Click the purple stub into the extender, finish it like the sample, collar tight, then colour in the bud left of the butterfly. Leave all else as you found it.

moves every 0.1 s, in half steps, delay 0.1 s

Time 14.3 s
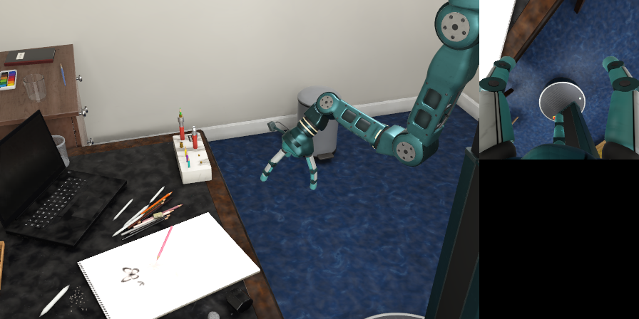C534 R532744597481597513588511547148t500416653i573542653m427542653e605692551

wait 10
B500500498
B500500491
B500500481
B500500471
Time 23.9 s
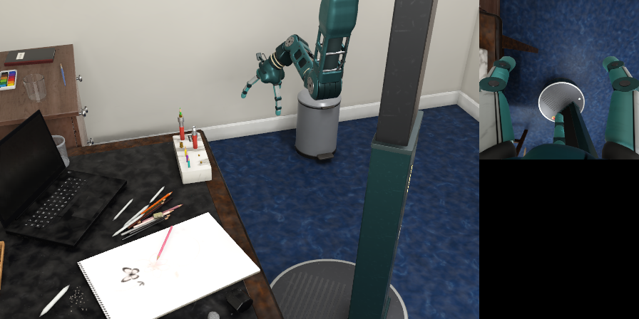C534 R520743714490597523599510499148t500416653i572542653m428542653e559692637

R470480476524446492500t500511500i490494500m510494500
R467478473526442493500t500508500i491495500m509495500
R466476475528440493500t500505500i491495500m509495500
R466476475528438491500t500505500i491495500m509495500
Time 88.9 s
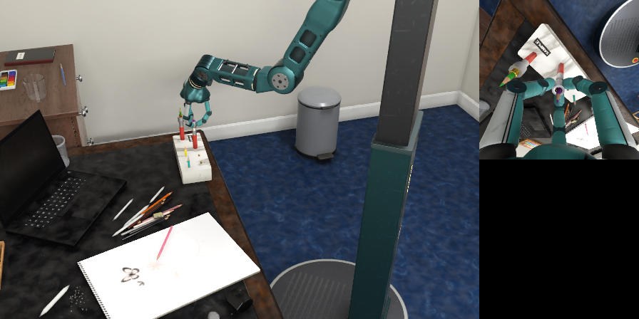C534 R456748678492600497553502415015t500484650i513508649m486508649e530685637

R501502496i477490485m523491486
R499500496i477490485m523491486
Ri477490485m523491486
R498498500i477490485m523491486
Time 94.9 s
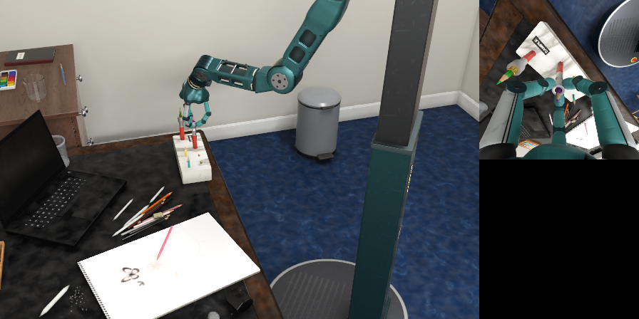C534 R456748677493600497553501415015t500483650i513508649m486508649e529685637

Ri477491485m523491486
Ri477491486m523491486
R500506500i477491486m523491486
Ri477491486m523491486
Ri477491486m523491486
R502504498i477491486m523491486
Ri477491486m523491486
Ri477491485m523491486
R502506500i477491485m523491486
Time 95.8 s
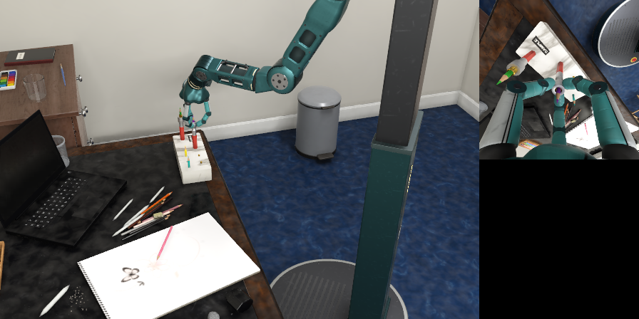C534 R456748677493600497553501415015t500483650i513507649m486508649e529685637

R502504500i477491486m523491486
R500502498i477491486m523491486
R500502498i477491486m523491486
R498500500500500498500i477491485m523491486
R496498501i477491485m523491486
Ri477491485m523491486
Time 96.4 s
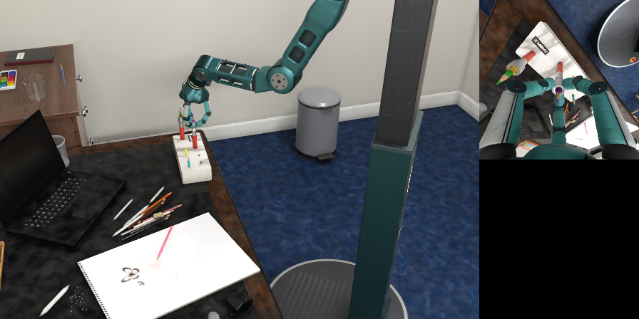C534 R456748677494600497553501415015t500483650i513508649m486508649e529685637

R498498502i477491486m523491486
R497498504i477491486m523491486
Ri477491486m523491486
R500502502i477491485m523491486
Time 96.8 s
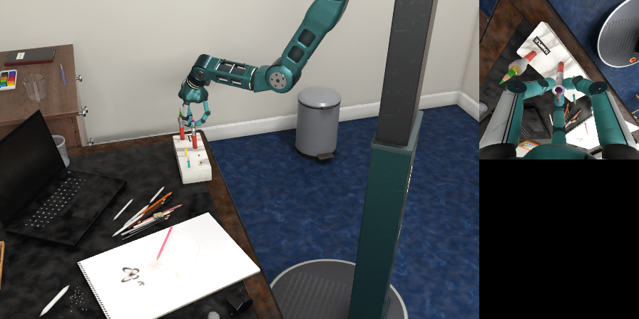C534 R455748678494600497553501415015t500483650i513508650m486508649e528685637

R500504500i477490485m523491486
R500506500i477491485m523491486
R500506498i477491486m523491487
Ri477491486m523491486
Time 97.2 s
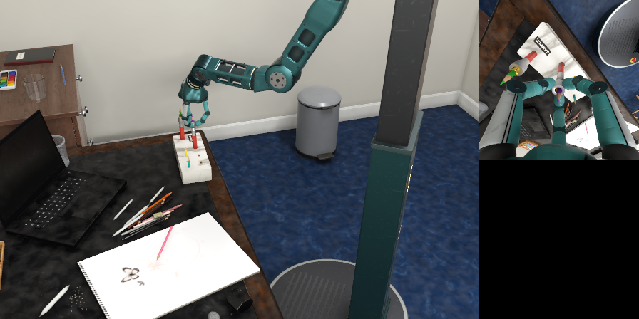C534 R455748678493600497553501415015t500483650i513508649m486508649e528684638

R500504498i477491486m523491486
R502502500i477491486m523491486
R500502502i477491486m523491486
R500500502i477491486m523491486
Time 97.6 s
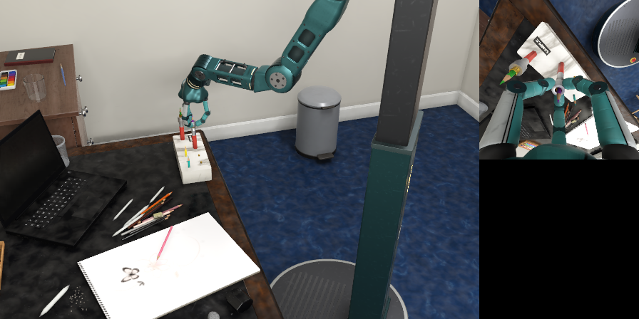C534 R455748678494600497553501415015t500483650i513507649m486508649e528685638

R502500502i477491486m523491486
R502500502i477491486m523491486
R501498504i477491486m523491486
Ri477491486m523491486
